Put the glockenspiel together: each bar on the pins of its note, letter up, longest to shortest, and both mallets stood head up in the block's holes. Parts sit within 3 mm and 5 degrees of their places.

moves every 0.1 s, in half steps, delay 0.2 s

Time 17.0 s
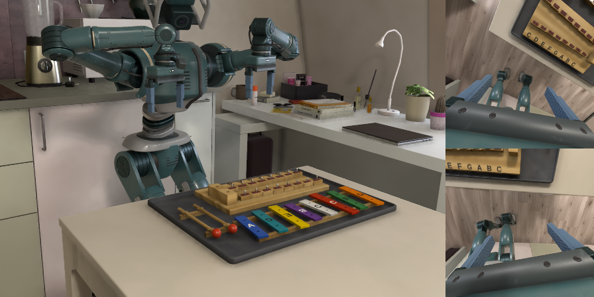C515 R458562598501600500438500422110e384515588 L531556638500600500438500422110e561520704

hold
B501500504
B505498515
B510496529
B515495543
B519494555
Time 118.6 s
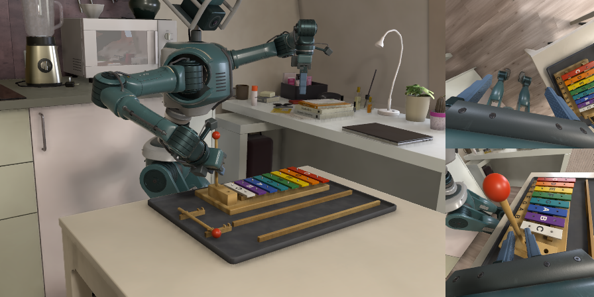C515 R498598558538556574590496457021e424544565 L572556670500600500486500401110e564520742

hold
hold
R500498500
R500496500
hold
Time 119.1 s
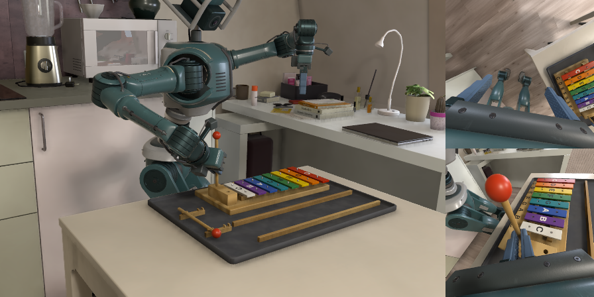C515 R498597558538556574590496457007e424544565 L572556670500600500486500401110e564520742

hold
R498500500
hold
hold
hold
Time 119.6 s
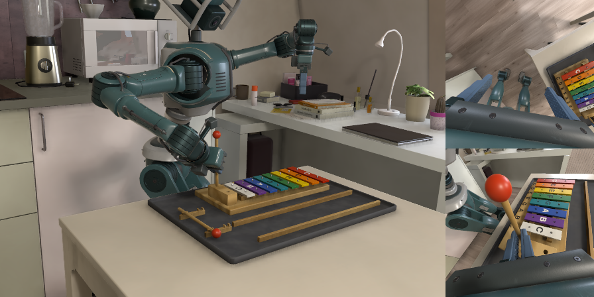C515 R498597558538556574590496457007e424544565 L572556670500600500486500401110e564520742

R500504500501500502509
R500506500
R500504500500500500500
R500502502500500500513
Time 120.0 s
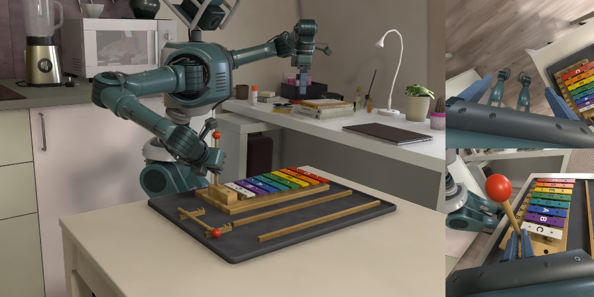C515 R498597558538556574590497457007e424544565 L572556670500600500486500401110e564520742

hold
R500500500
hold
hold
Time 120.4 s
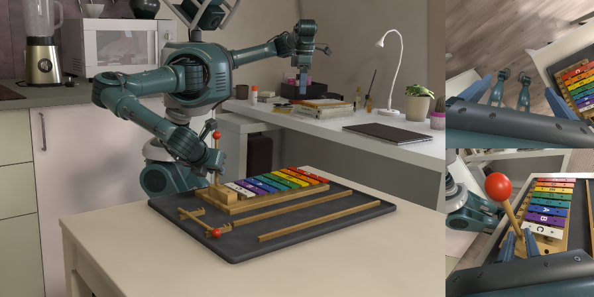C515 R498598558538555574590497457020e424544565 L572556670500600500486500401110e564520742

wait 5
R493490488
R487480472
R483476454498504501500
R483480446493508502500
R490492452485522509500
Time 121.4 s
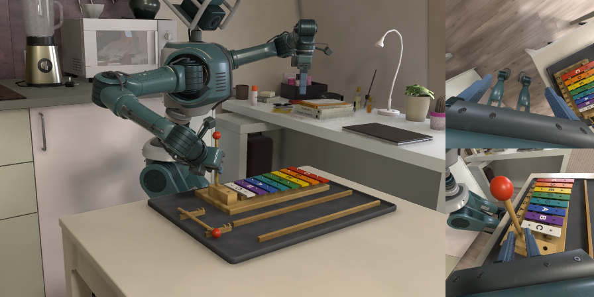C515 R497596555538556574590497457020e424544565 L572556670500600500486500401110e564520742

R495504462478536515500
R498508467475542518500
R498510468474544520500e467480531
R498510468476544523500e472480528
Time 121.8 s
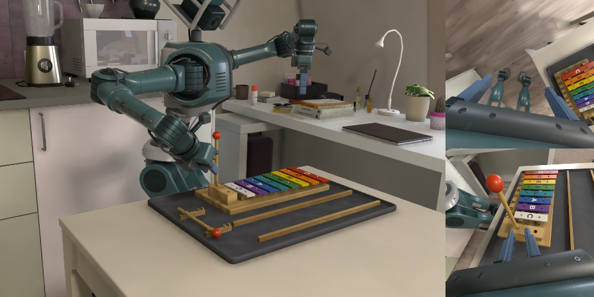C515 R494594545544565562583497444020e422542567 L572556670500600500486500401110e564520742

R497510470478544523500e480468524
R495510470481542526500e490460514
R493512471484542529500
R495512472486544530500
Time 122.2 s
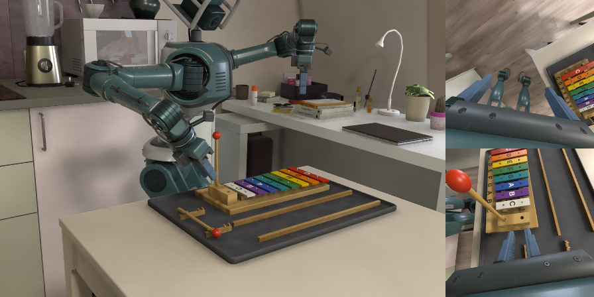C515 R494596538548581533561497421020e416536573 L572556670500600500486500401110e564520742

R492512473486544530500
R492510475490544531500
R490510475492542531500
R490510475496542532500
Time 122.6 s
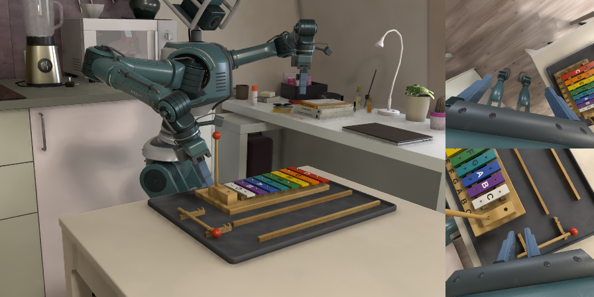C515 R492598532536593510533498406020e417526573 L572556670500600500486500401110e564520742

R489510477498544531500
R489510479500544531500
R488508481502544532500
R488506481506544533500
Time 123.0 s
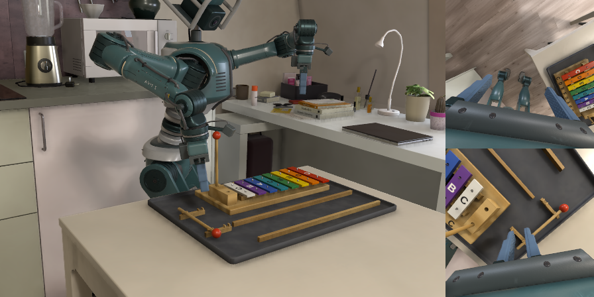C515 R490600527515599499502499400020e425518568 L572556670500600500486500401110e564520742

R488508482508544533500
R489508485511544532500
R489508485512542528500
R491508485513542528500
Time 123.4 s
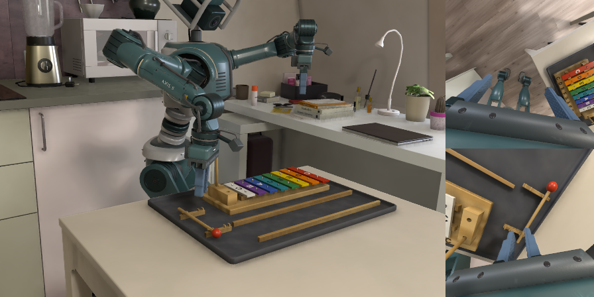C515 R487602523490600502470500405020e436517561 L572556670500600500486500401110e564520742

R493508488518542527500
R494510490520542526500
R494512490521542524500
R496516493521542522500
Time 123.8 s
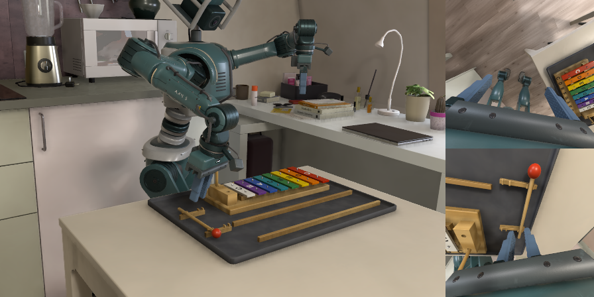C515 R486603520475595516445500416020e447522554 L572556670500600500486500401110e564520742

R497520495520538518500
R499524498512522511500
R499526498505508505500
R498516500
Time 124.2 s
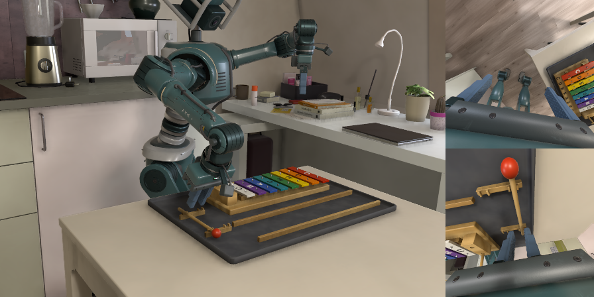C515 R485607519469585543420501440020e458533549 L572556670500600500486500401110e564520742

hold
R500500500
hold
hold
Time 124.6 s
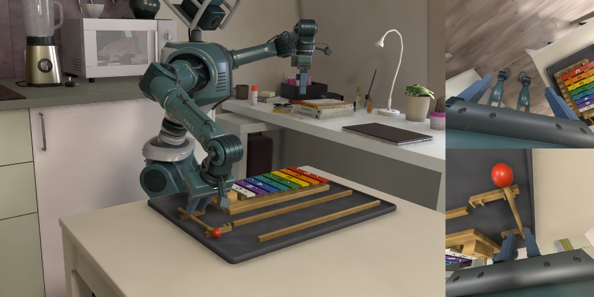C515 R484610518468583546418500443020e460536549 L572556670500600500486500401110e564520742

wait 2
R498510500
R496520501499500498500
R496526501
R496524499498500500500
R498522500
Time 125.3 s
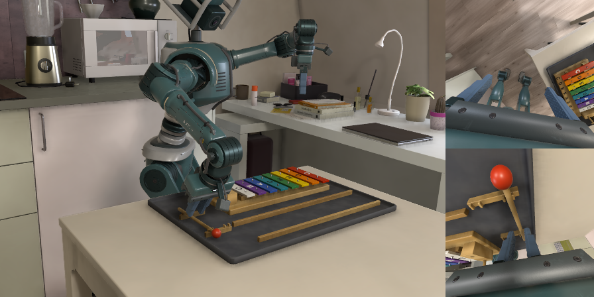C515 R484612518469583545418500443020e460536549 L572556670500600500486500401110e564520742

R500516500
R500510500
hold
hold
